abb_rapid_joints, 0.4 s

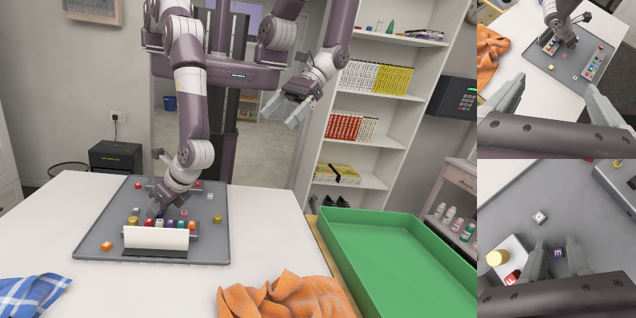R joints -20 87 17 49 -23 53 -23, 435 -123 22, -25 -42 -87, -87 48 2, 32. L joints 26 26 25 126 88 43 3, 368 167 286, 30 -61 -73, -90 -43 -1, 94. Torso joints 901. Base. Camera 1004 2 433, -91 11 -39, 7 99 13
T_ROB_R: MoveAbsJ [-20.4,86.5,17.0,49.3,-22.7,53.1,-22.9], vmax, fine, tool0;
T_ROB_R: g_MoveTo 31.9;
T_ROB_L: MoveAbsJ [25.5,26.3,24.6,126.1,87.6,43.0,3.3], vmax, fine, tool0;
T_ROB_L: g_MoveTo 94.0;
Set_torso [900.6];
Set_base [0.0,0.0,0.0];

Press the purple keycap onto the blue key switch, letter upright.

T_ROB_R: MoveAbsJ [-20.4,86.6,17.0,49.3,-22.7,53.3,-23.0], vmax, fine, tool0;
T_ROB_R: g_MoveTo 0.0;
Set_base [0.1,-0.1,0.0];
